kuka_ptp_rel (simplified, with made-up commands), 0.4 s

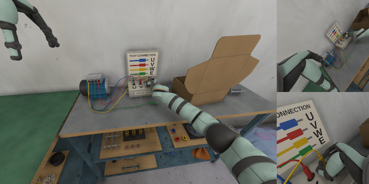R joints 80 23 -49 53 14 -39 148, 817 -30 73, 62 71 -33, 75 -66 -1, 2, tips 16 29 90, 16 50 93, 6 38 53. L joints 140 85 -71 107 145 -123 98, 444 226 379, 0 0 -100, -100 0 0, 81, tips 13 10 103, 18 -89 104, 3 -90 105. Torso joints 157. Base. Camera 216 4 433, 80 3 -60, 3 -100 -1

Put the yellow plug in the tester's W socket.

R: PTP_REL {A1 -1.03, A2 1.79, A3 0.44, A4 3.86, A5 1.29, A6 -2.31, A7 -0.23}
R: GRIP(19.5)
R: SET_thumb({thumb_x -2.1, thumb_y -14.0, thumb_z 0.5})
R: SET_index({index_x -2.0, index_y 12.2, index_z -1.0})
R: SET_middle({middle_x 0.0, middle_y 0.2, middle_z 4.4})
L: PTP_REL {A1 0.06, A2 -0.02, A3 -0.01, A4 0.02, A5 0.04, A6 -0.04, A7 0.06}
